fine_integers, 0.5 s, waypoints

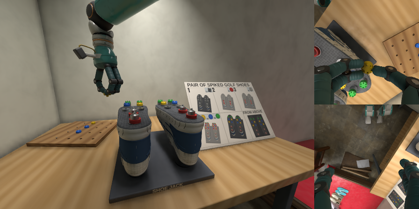R 412 -151 347, 0 0 -100, 1 100 0, 126, tips 0 -75 146, 12 74 147, -12 74 147. L 301 445 221, 0 0 -100, -21 98 1, 14, tips 0 19 129, 12 -13 131, -12 -12 131. Base. Head 46 11. Camera 171 67 256, 68 70 -19, 72 -70 0
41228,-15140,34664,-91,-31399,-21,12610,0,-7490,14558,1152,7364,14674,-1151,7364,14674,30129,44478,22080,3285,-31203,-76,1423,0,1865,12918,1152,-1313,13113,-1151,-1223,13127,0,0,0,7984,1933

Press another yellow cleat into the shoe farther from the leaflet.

41237,-15147,34661,-90,-31406,-35,12610,0,-7487,14559,1152,7360,14675,-1151,7360,14675,33388,38350,21160,1199,-31396,5,0,0,1393,12728,1152,-840,12888,-1151,-762,12898,2,-13,-1,7975,1934
